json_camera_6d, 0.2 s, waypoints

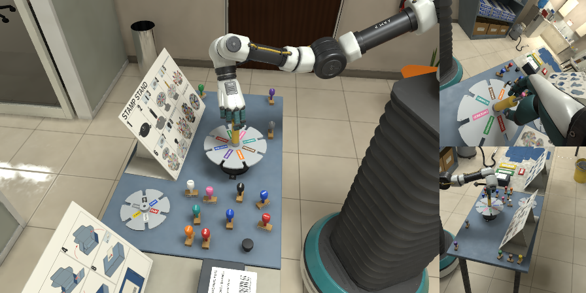R 51 -80 1050, 1 71 71, 24 69 -69, 28, tips 15 26 124, 24 69 126, 6 69 126, -10 40 66, -21 39 59. Base. Camera 888, -1 -71 -71
{"arm": {"position": [0.051, -0.080, 1.050], "rotation": [0.972, -0.177, 0.157, 0.236, 0.686, -0.689], "gripper": 0.028, "thumb": [0.015, 0.026, 0.124], "index": [0.024, 0.069, 0.126], "middle": [0.006, 0.069, 0.126], "ring": [-0.010, 0.040, 0.066], "little": [-0.021, 0.039, 0.059]}, "base": [0.000, 0.000, 0.000]}

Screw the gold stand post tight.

{"arm": {"position": [0.051, -0.080, 1.049], "rotation": [0.921, -0.285, 0.265, 0.389, 0.648, -0.655], "gripper": 0.028, "thumb": [0.015, 0.026, 0.124], "index": [0.024, 0.069, 0.126], "middle": [0.006, 0.068, 0.126], "ring": [-0.010, 0.041, 0.066], "little": [-0.021, 0.039, 0.058]}, "base": [0.000, 0.000, 0.000]}
